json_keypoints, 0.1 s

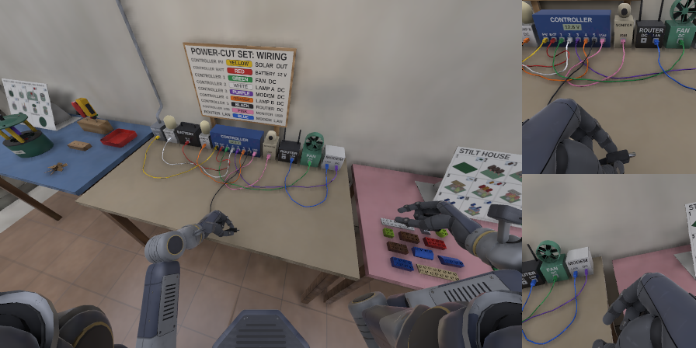R 359 -381 259, 45 56 -70, 78 -63 0, 9, tips 15 29 125, 15 64 125, 7 43 74, -10 41 66, -21 39 60. L 403 108 90, 6 -57 -82, -100 -10 0, 2, tips 15 -35 124, 16 -58 126, 7 -45 63, -10 -42 56, -22 -41 51. Base. Head 0 46. Camera 112 0 671, 70 0 -72, 0 -100 0
{"right": {"points": [304.8, -448.5, 342.5, 347.3, -372.4, 258.7, 370.0, -390.6, 258.7], "thumb": [14.9, 29.4, 124.8], "index": [15.4, 63.9, 125.3], "middle": [6.7, 43.1, 73.6], "ring": [-9.8, 40.7, 66.3], "little": [-21.1, 38.9, 59.7]}, "left": {"points": [395.8, 176.2, 188.2, 391.8, 106.6, 89.9, 413.4, 108.7, 90.0], "thumb": [15.5, -34.7, 124.1], "index": [15.9, -58.1, 125.6], "middle": [6.6, -44.8, 63.1], "ring": [-9.7, -42.4, 56.1], "little": [-22.2, -41.4, 50.8]}, "base": [0.0, 0.0, 0.000], "head": [-0.001, 0.799]}

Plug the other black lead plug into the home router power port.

{"right": {"points": [304.8, -448.5, 342.5, 347.2, -372.3, 258.7, 370.1, -390.7, 258.7], "thumb": [15.5, 29.1, 124.7], "index": [15.3, 63.6, 125.2], "middle": [6.6, 43.1, 73.8], "little": [-20.9, 38.8, 59.7]}, "left": {"points": [396.4, 176.0, 188.1, 393.0, 106.4, 89.8, 413.3, 108.4, 89.9], "thumb": [16.8, -43.2, 122.0], "index": [17.2, -49.4, 122.8], "middle": [6.5, -44.8, 63.0], "ring": [-9.8, -42.2, 56.4], "little": [-21.8, -41.5, 51.1]}, "base": [1.0, 0.5, -0.003]}
